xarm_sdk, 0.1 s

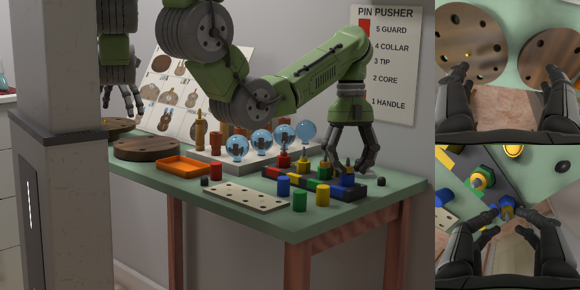R 460 -178 71, -6 -13 -99, 91 -41 0, 27, tips 18 -22 147, 18 22 146, -18 21 147, -18 -21 146. L 196 494 109, 0 0 -100, 34 -94 0, 126, tips 18 74 147, 18 -74 147, -18 -74 147, -18 74 147. Base. Camera -422 -1125 448, 49 84 -25, 86 -50 0
right.set_servo_cartesian([460.2, -177.8, 71.2, -180.0, 8.5, 65.6])
right.set_gripper_position(182)
right.move_thumb(18.5, -21.5, 147.0)
right.move_index(18.4, 21.5, 146.3)
right.move_middle(-18.4, 21.4, 146.6)
right.move_ring(-18.4, -21.3, 146.4)
left.set_servo_cartesian([196.1, 494.1, 109.2, -179.9, 0.0, 20.0])
left.set_gripper_position(850)
left.move_thumb(18.4, 74.0, 146.6)
left.move_index(18.4, -74.1, 146.5)
left.move_middle(-18.4, -74.1, 146.5)
left.move_ring(-18.4, 74.1, 146.5)
base.move(0.0, 0.0, 0.0)

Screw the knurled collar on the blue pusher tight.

right.set_servo_cartesian([467.4, -179.3, 71.7, -179.9, 8.5, 92.1])
right.move_thumb(18.5, -21.4, 147.0)
right.move_index(18.4, 21.3, 146.3)
right.move_middle(-18.4, 21.2, 146.0)
right.move_ring(-18.4, -21.6, 146.4)
